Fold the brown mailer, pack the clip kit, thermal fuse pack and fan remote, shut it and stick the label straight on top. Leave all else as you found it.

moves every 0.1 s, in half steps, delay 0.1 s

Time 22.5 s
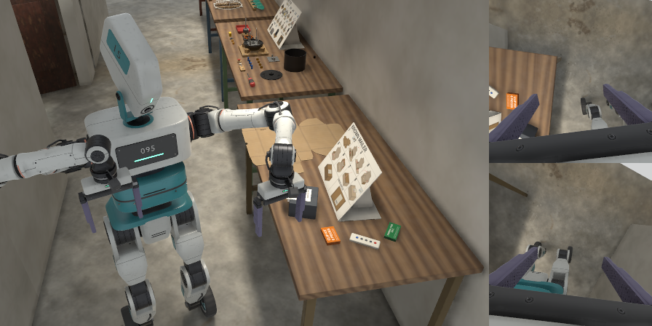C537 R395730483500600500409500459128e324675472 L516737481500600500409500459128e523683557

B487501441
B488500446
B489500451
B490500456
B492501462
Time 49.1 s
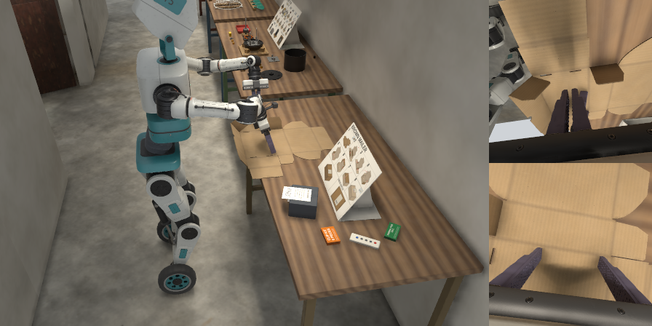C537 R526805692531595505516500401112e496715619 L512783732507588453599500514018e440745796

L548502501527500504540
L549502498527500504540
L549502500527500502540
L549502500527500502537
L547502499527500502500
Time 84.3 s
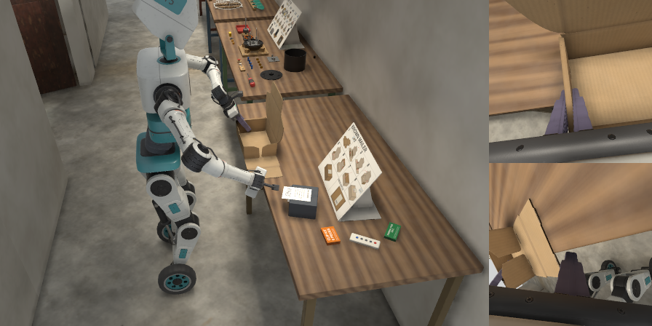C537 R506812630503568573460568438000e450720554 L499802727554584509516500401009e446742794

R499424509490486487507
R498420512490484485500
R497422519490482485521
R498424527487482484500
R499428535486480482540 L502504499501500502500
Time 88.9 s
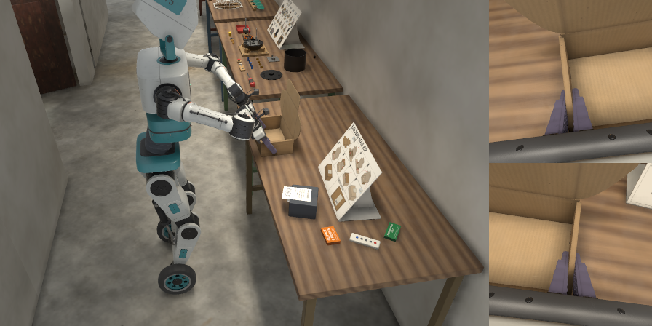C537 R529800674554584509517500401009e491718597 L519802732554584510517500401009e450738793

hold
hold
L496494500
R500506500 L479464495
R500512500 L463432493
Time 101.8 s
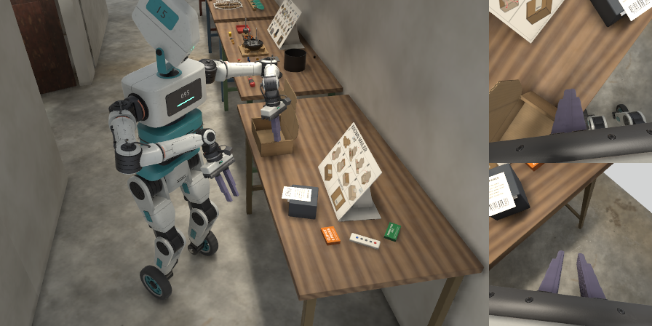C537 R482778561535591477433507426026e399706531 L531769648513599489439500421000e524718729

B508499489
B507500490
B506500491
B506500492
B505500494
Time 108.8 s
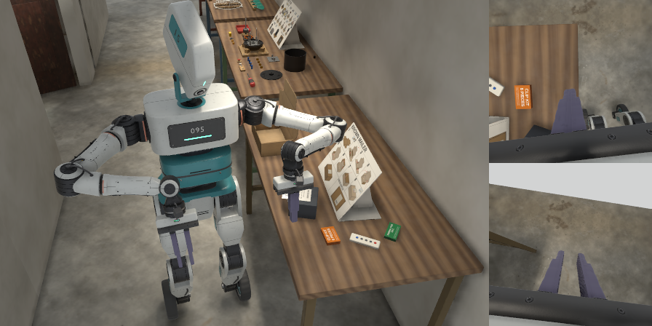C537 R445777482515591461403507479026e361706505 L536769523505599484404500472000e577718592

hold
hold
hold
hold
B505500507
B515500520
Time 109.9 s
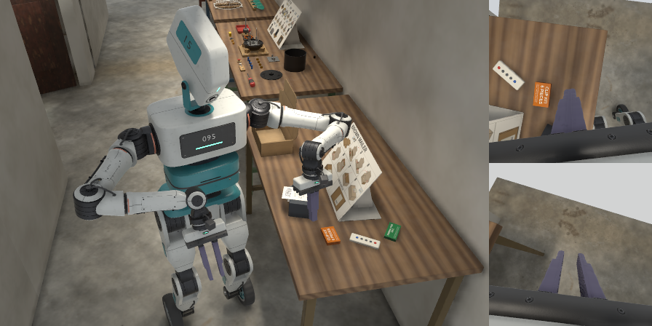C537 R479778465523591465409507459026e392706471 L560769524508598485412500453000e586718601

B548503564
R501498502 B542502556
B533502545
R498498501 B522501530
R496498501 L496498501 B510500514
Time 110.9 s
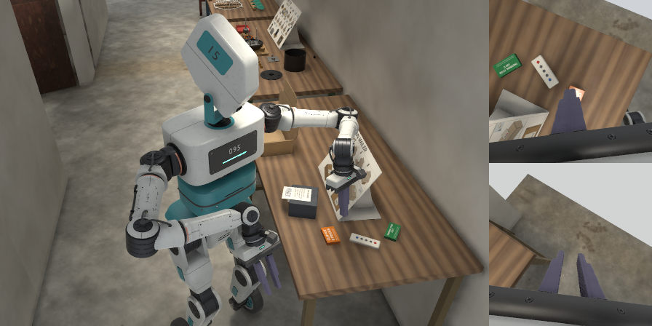C537 R515777455530591470419507442026e427706444 L582769529511599487423500436000e592718610

hold
L491520514500520500531
L483542528500540500540
L480550536500544500540
L480548536500544500540
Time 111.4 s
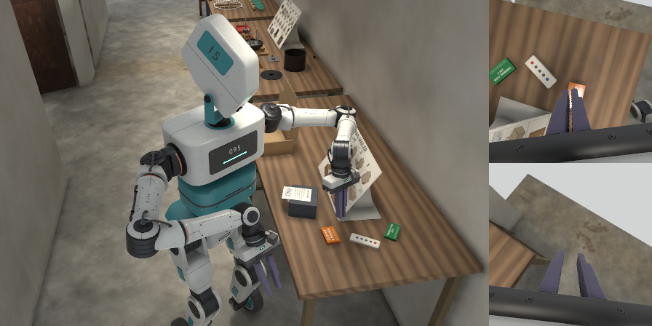C537 R515777455530591470419507442026e428706444 L579775533508599485412500452017e591719614

L479550534500546500540
L480546531500544500540
L487526520500526500526
L496508506500508500500
hold
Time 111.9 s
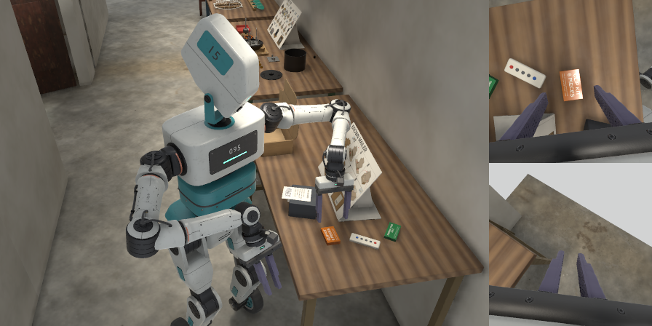C537 R515777455530591470419507442026e428706444 L575785541503598483401500484092e588719626

hold
L500500500
hold
hold
R498500501
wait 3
L500530496
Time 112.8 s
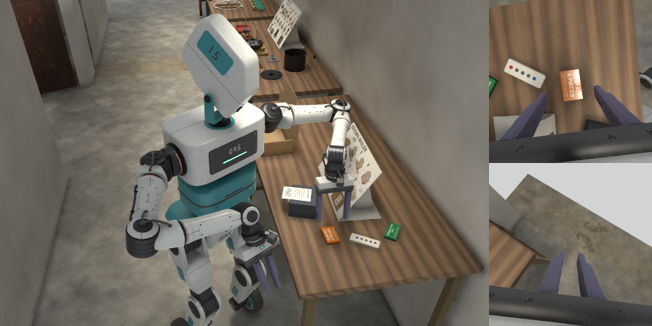C537 R515777455530591470419507442026e427706444 L575785541503598483401500484092e588719626

L500560494
L500568494
L499562492
L501554491
L502546493
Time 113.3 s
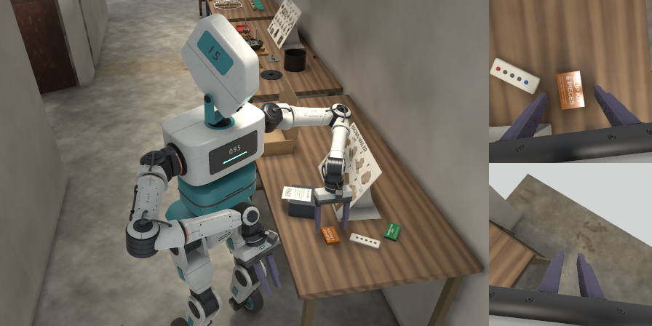C537 R515777455530591470419507442026e427706444 L575799539503599483401500483092e588724623

L500526496
hold
L500500500
L500500500500498500496
hold
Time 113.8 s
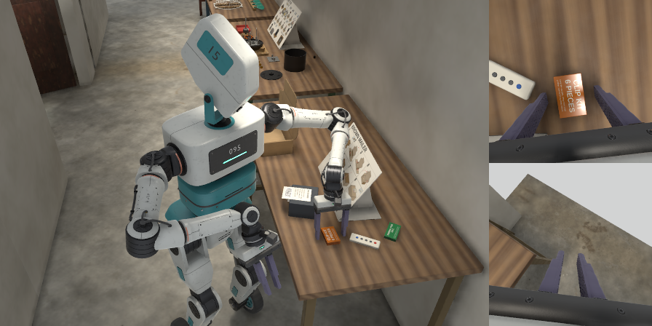C537 R515777455530591470419507442026e427706444 L575805538503599483401500483092e588727622

hold
hold
hold
L500500500500500500496
hold
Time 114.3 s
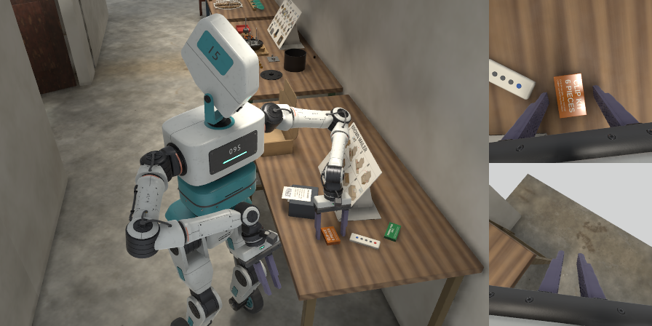C537 R515777455530591470419507442026e427706444 L575805538503599483402500483084e588727622

L500500500500500500496
hold
L500500500500500500496
hold
L500500500500500500496
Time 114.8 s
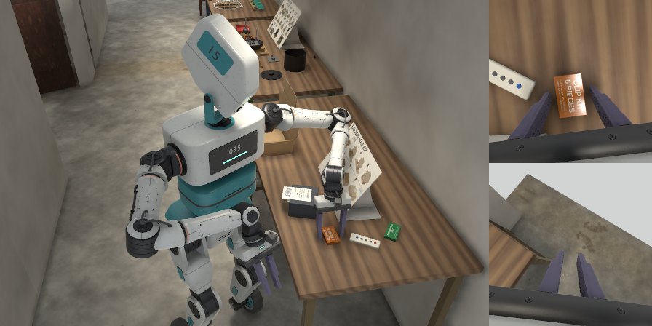C537 R515777455530591470419507442026e427706444 L575805538503599483402500483076e588727622

hold
L500500500500500500496
hold
L500500500500500500496
hold
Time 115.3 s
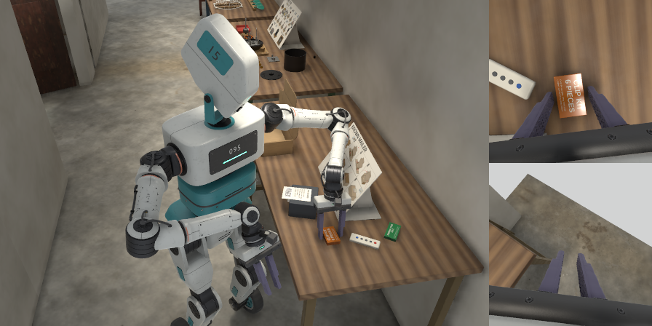C537 R515777455530591470419507442026e427706444 L575805538503599483402500483064e588727622

L500500500500500500496
hold
L500500500500500500496
hold
L500500500500500500496
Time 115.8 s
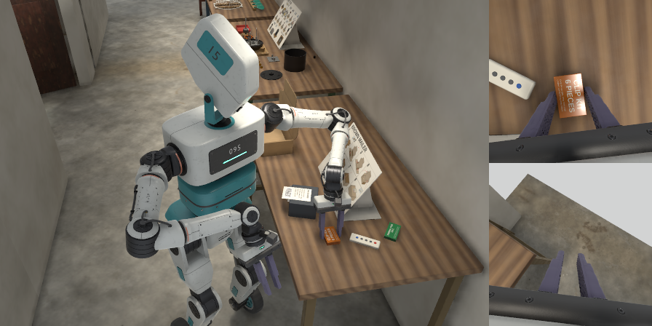C537 R515777455530591470419507442026e427706444 L575805538503599483402500483057e588727622

hold
L500500500500500500496
hold
L500500500500500500496
L500494500
L500472500
L500446500
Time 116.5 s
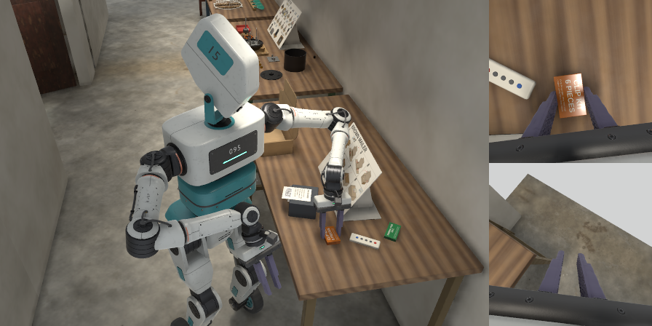C537 R515777455530591470419507442026e427706444 L575802538503598483402500483052e588726622

L500434500
L503438501
L500464500
L500488500
hold
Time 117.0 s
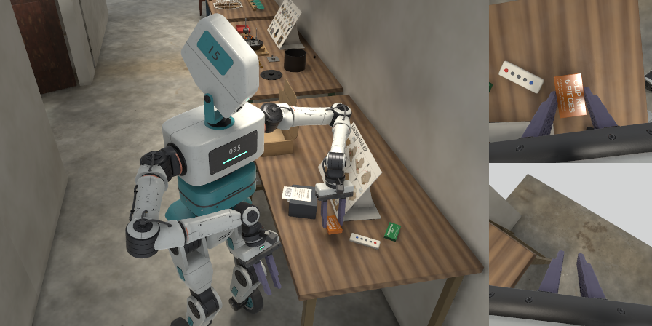C537 R515777455530591470419507442026e427706444 L575790538503599483402500483052e588722623

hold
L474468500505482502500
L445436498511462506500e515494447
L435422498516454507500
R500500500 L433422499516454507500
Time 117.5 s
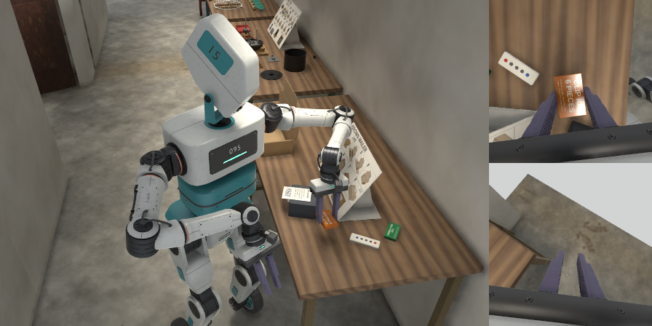C537 R514777455530591470419507442026e427706444 L566779538503599490408499461052e591721613

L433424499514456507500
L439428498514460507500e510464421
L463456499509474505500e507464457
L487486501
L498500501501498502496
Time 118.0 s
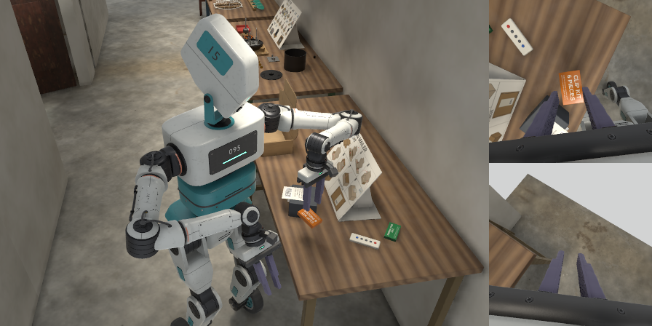C537 R514777455530591470419507442026e428706444 L554765537501600500423500436048e593716599

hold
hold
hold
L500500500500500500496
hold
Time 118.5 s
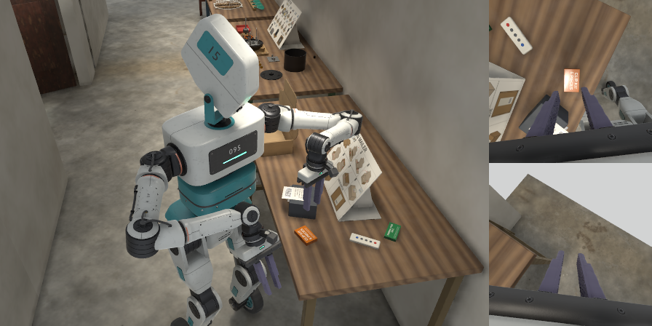C537 R515777455530591470419507442026e427706444 L554765537500600500423500436040e593716598

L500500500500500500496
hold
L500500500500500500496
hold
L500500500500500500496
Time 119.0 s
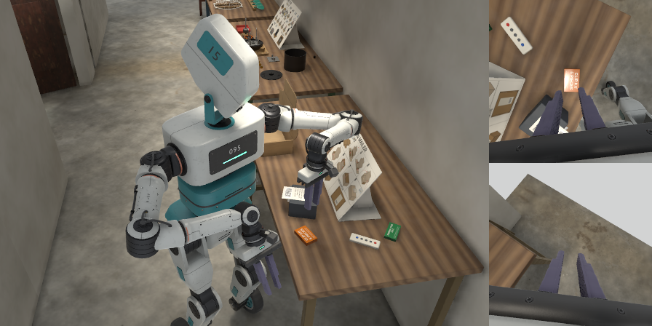C537 R515777455530591470419507442026e427706444 L553765537500600500423500436032e593716598

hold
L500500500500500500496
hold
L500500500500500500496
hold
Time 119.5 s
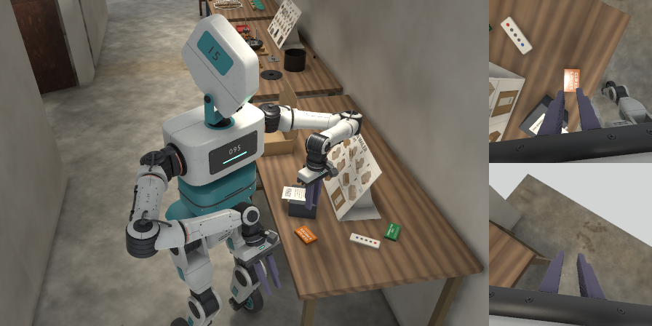C537 R515777455530591470419507442026e427706444 L553765537500600500423500436020e593716598

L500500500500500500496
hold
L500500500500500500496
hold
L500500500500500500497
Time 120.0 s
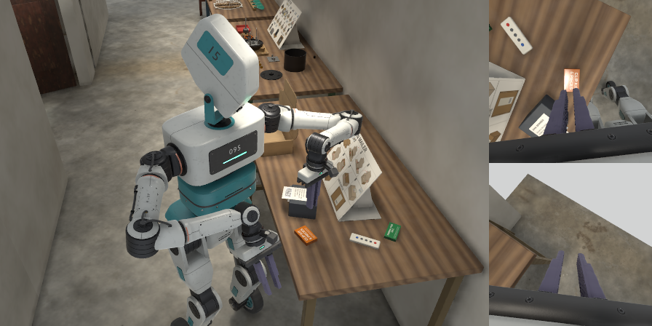C537 R515777455530591470419507442026e427706444 L553765537500600500423500436012e593716598

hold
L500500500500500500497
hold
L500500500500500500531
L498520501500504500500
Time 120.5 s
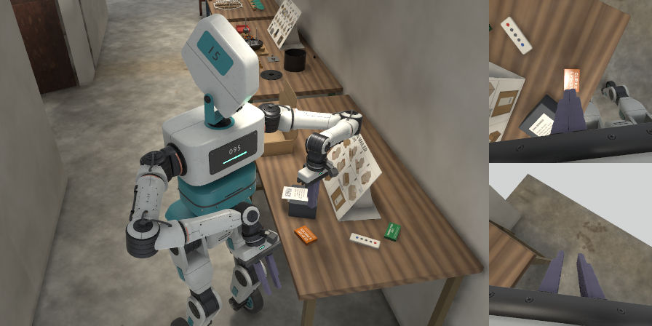C537 R515777455530591470419507442026e427706444 L553765537500600500423500436000e593716598

L495546504500510500540
L494560507500514500540
L495562504500514500540
L495562504500514500540
L493560505498514501531
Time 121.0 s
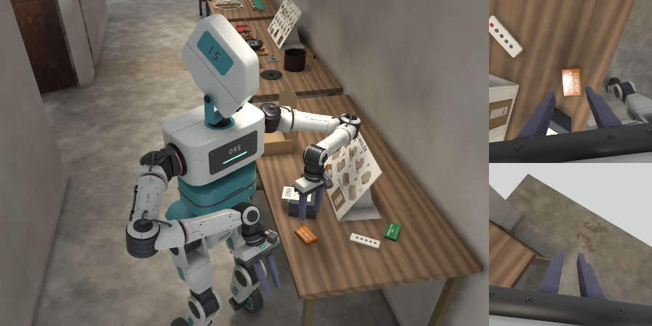C537 R515777455530591470419507442026e427706444 L552778538500600501417500444071e593721600

L495542504498510501500
L499516503
L500502500
hold
hold
L500522500
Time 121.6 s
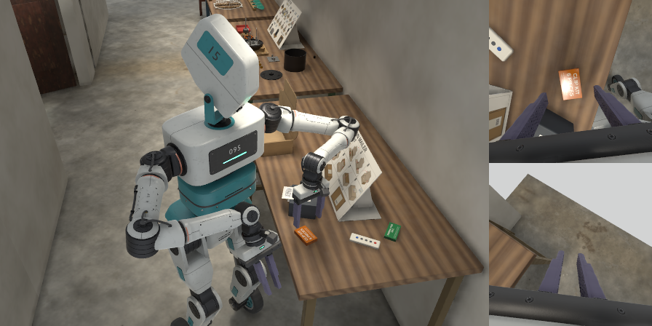C537 R515777455530591470419507442026e427706444 L552786539500600500414500449092e592725602

L500552500500502500500
L500566500
L500564500
L500556500
L500550500
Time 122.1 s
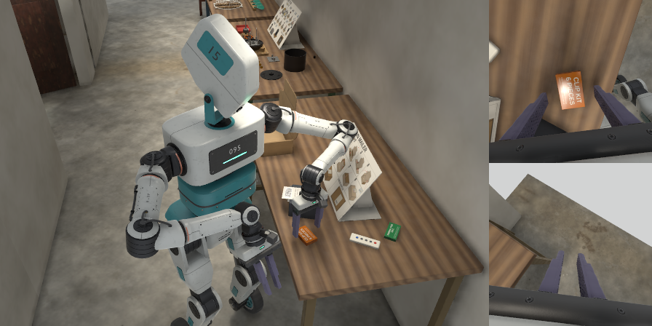C537 R515777455530591470419507442026e427706444 L552801539499600500413500450092e590731603

L500532500
L500512500
hold
hold
L500500500500502500496
hold
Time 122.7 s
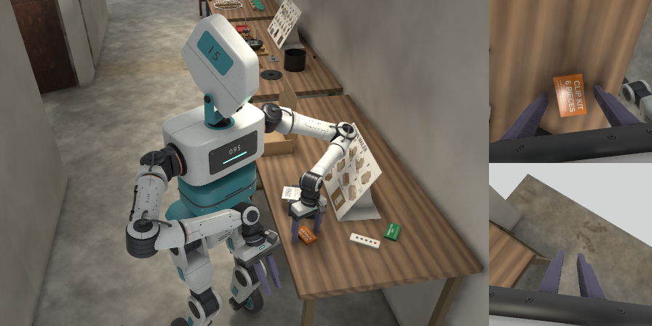C537 R515777455530591470419507442026e427706444 L551806539500600500413500450092e590733604

hold
hold
hold
L500500500500500500496
hold
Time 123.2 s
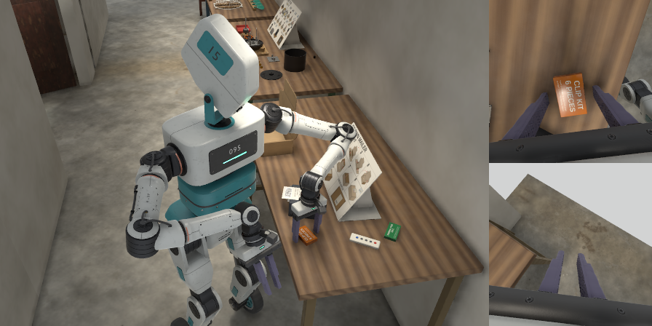C537 R515777455530591470419507442026e427706444 L551806539500600500413500451084e590733604

L500500500500500500496
hold
L500500500500500500496
hold
L500500500500500500496
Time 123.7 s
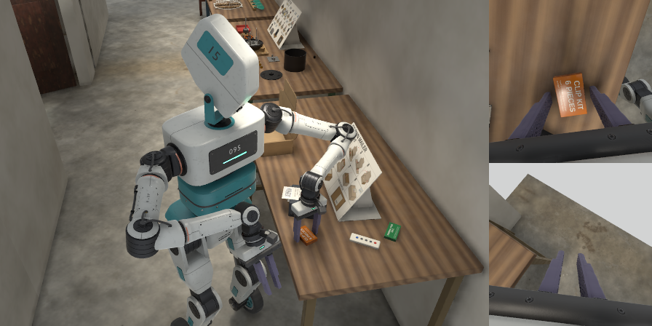C537 R515777455530591470419507442026e427706444 L551806539500600500413500451076e590733604

hold
L500500500500500500496
hold
L500500500500500500496
hold
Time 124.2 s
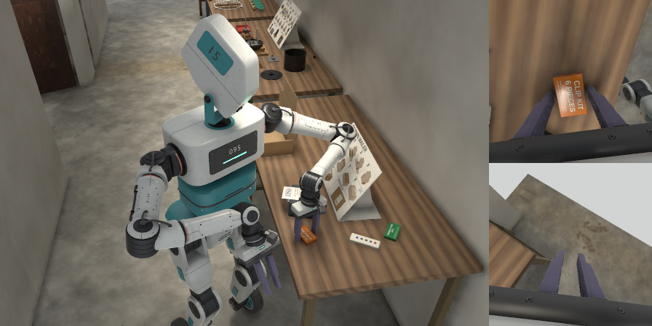C537 R515777455530591470419507442026e427706444 L551806539500600500413500451064e590733604

L500500500500500500496
hold
L500500500500500500496
hold
L500500500500500500496
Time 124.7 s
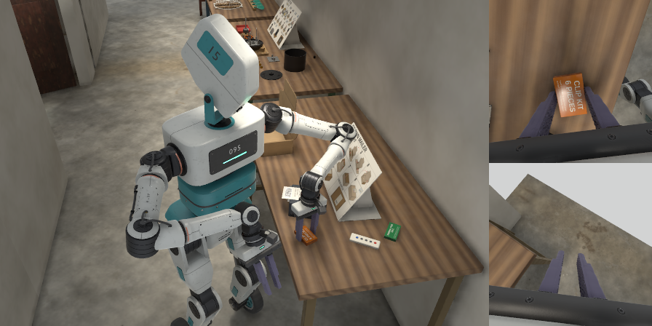C537 R515777455530591470419507442026e427706444 L551806539500600500413500451056e590733604

hold
L500500500500500500496
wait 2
L500490500
L500466500
L500444500
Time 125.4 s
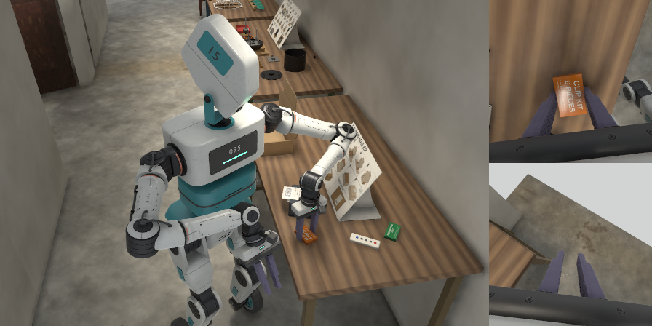C537 R515777455530591470419507442026e427706444 L551804539500600500413500451052e590732604

L500434500
L500442500
L500468500
hold
hold
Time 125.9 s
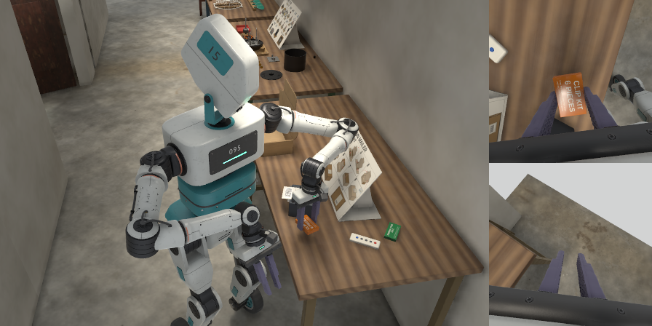C537 R515777455530591470419507442026e427706444 L551791539500600500413500451052e591727603

hold
L535472495500492500500
L569442490500486500500
L581432487500486500500
L581432487499486498500
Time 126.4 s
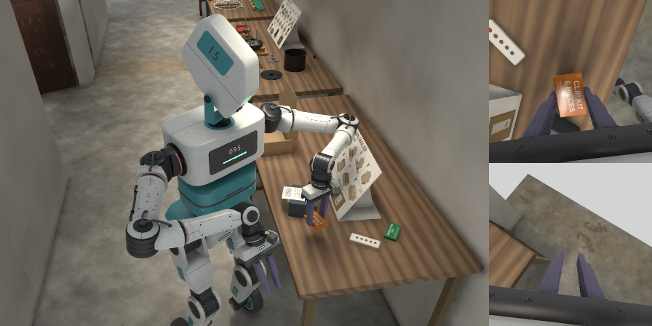C537 R515777455530591470419507442026e427706444 L561783538499600500417499445052e592724605

L581432487499484498500
L575438488502486499500
L545462493502492499500e503478497
L514488499
hold
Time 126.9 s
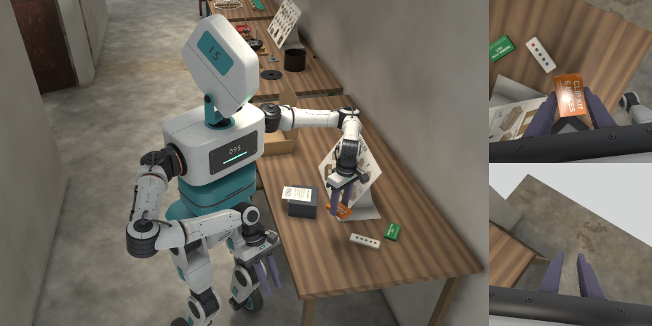C537 R515777455530591470419507442026e427706444 L578768535500600500423500436052e593716607

hold
hold
hold
B500500503
B500500510
B500500521
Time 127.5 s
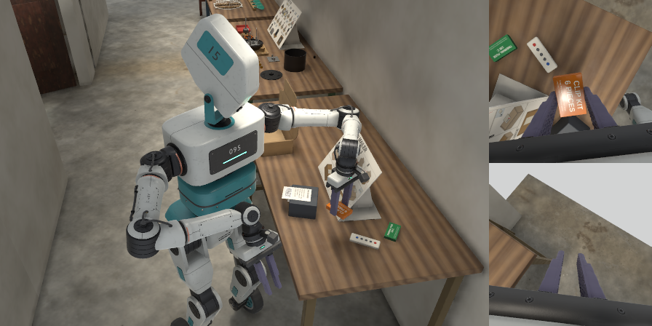C537 R515777456530591470419507442026e428706443 L578769536500600500423500436052e593716608

B500500533
R503500501 L501500502 B500500544
L501500502500498500500 B500500553
B500500560
R501500502 B500500566
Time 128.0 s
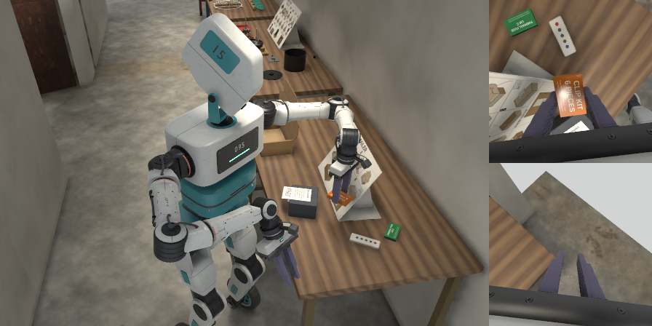C537 R533777466534591475429507430026e446706440 L582769555500600500435500424052e586716625

B500500572
L501500502 B500500575
B500500576
R500498500 B499500576
B499500574
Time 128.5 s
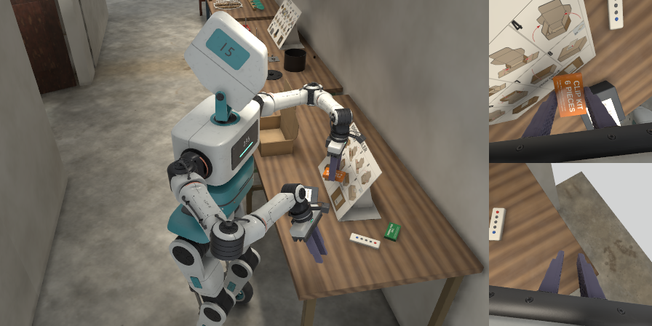C537 R559777490540591486452507413026e482706441 L581769589500600500459500409052e566716658

B500500570
B500500565
B500500559
B500500550
B500500540
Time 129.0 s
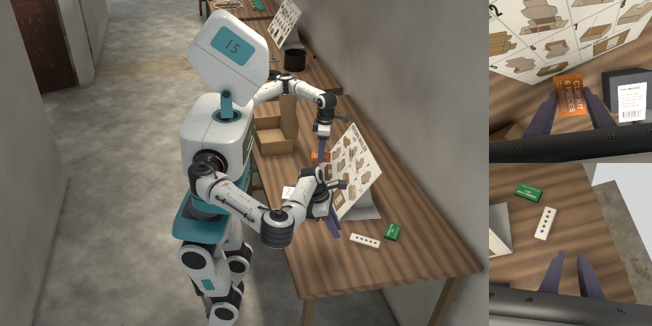C537 R577777519542591497477507403026e519706453 L571769621500600500485500401052e535716685

R499500498 L501500497 B500500530
B500500520
R499500498
R499500496 L501498497
hold
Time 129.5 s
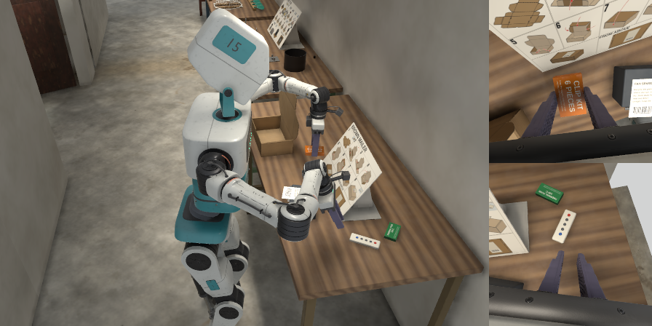C537 R579777526542591499483507402026e526706456 L568769627500600500491500400052e528716689

hold
hold
R542514509501512513526 L452490493500496500500
R585528520501524525540 L405482484500494500500
R592530526500526528540 L400484497500494500500
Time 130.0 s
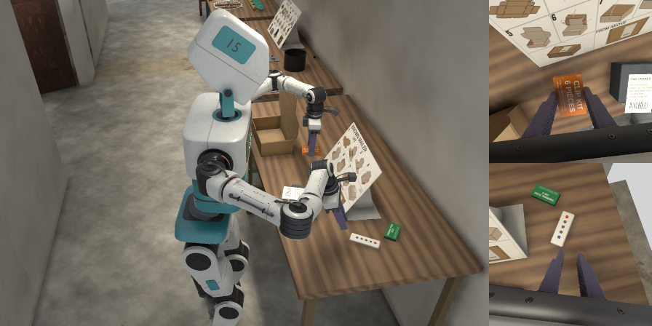C537 R588780528533594496474506404026e532707464 L558767625501600500493500400052e525715691

R582526522501524525540 L412490516499492503500
R575522520500522522537 L418494526499492503500
R552516516500516515500 L432502557501492502500
R523506508 L450512597501490502500
L463518620499490503500
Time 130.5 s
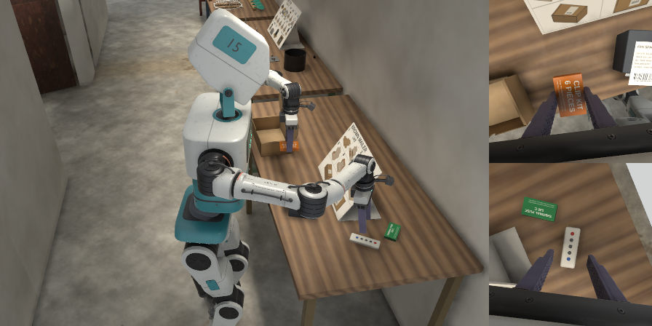C537 R604785532515599492458499409068e542710483 L540766635500600500500500400052e511712699

R500498500 L470522626500492500500
L477522627502492499500e353462504
L480522628503490501500
L480522628502490499500
L478524629502492499500
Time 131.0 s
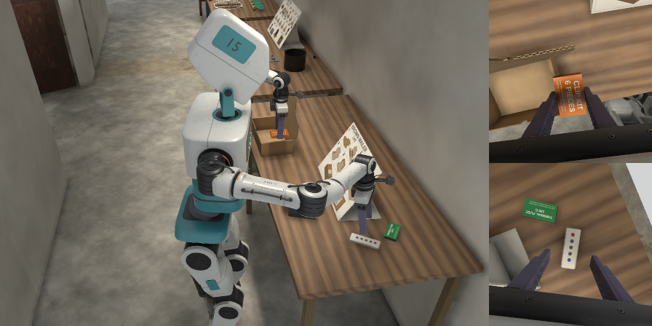C537 R604785532516598492458500409080e542710484 L532772669500600499509499400052e468702705

L479528627502492499500
L481538621503490501500e465492488
L485554598503492501500e485500495
L490572566e501506502
L494588535
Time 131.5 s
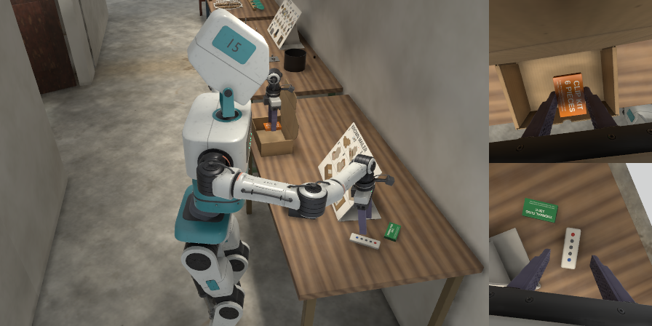C537 R604785532516598492458500409080e542711484 L527784700500600499517499401052e454697701

L502594510
L502580499
L501556497
L501530497
R500500500 L500510500502500499510
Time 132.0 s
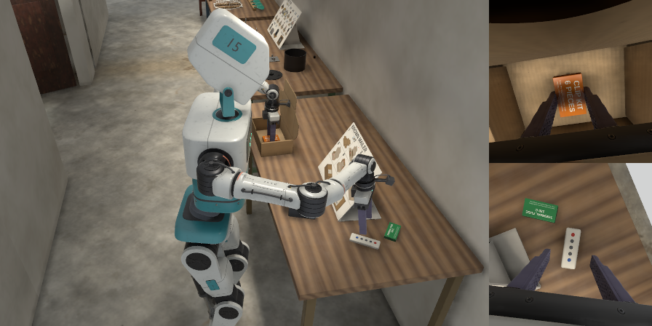C537 R604785532516598492458500409080e542710484 L526804703500600500517500401052e461699703

L500500500500500500509
hold
hold
hold
hold
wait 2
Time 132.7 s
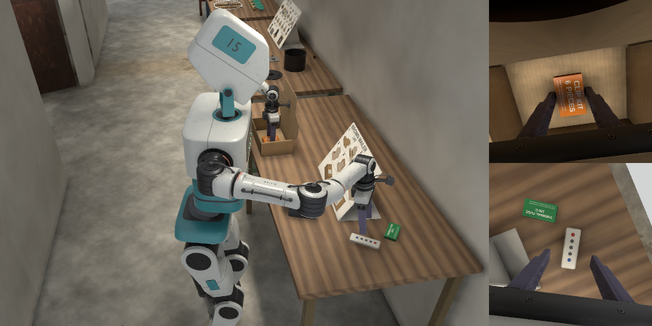C537 R604785532516598492458500409080e542710484 L526805703500600500517500401061e462699703

L500460500
L500418500e463492489
L500402500e461492488
L502406493500500500500e470496490
L508420467499502498500
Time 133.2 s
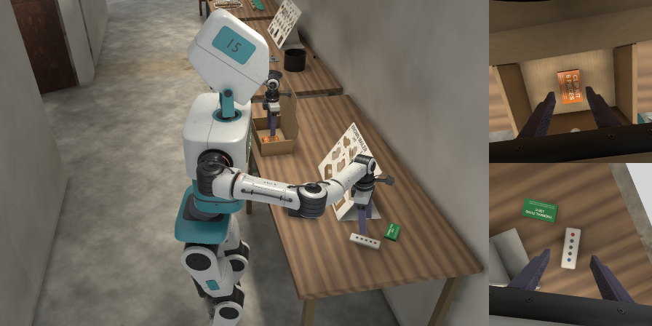C537 R604785532516598492458500409080e542711484 L527788703500600500517500401061e456698701

L518436437499504498500
L528456407501506497500
L533472388500508496500
L535480381498510494500e556522517
L534480379498510494500
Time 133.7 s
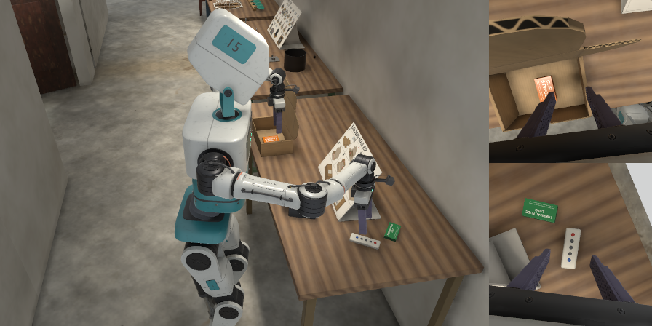C537 R604785532516598492458500409080e542710484 L534774677504600500510500401061e461700703

L536480378498508494500
L536480378498508494500
L537482380498508494500
L537480380498508494500
L538480379498508494500
